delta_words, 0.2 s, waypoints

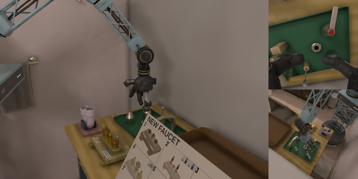R 40 540 1145, -2 100 4, -28 -4 96, 39, tips 0 -33 158, 30 125 157, 0 30 160, -30 124 158. Camera 1453, 0 36 93, 100 1 0

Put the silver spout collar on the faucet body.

R right 9 down 46 away 19 tipaway 1 ccw 13 close 1t500500500i500500500m500500500r500501499
